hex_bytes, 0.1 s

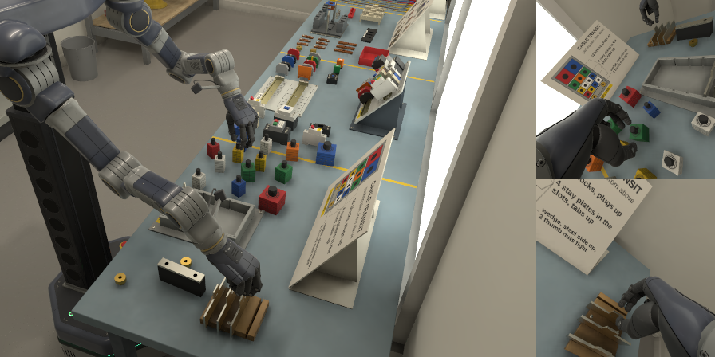R -20 854 663, 0 100 1, 94 1 -34, 15, tips 15 31 125, 23 62 125, 6 61 125, -10 40 66, -21 39 59. L -50 828 1183, 0 100 0, -65 0 76, 32, tips 15 -23 124, 24 -70 125, 6 -71 125, -10 -40 66, -21 -39 60. Base. Camera 960, 3 63 77, 100 -5 0

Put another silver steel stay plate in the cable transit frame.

7F180C813800800800D64800800800800800800800800800800800800800800800800800800800800800A95800800800800800800800800800800800800800800800800800800
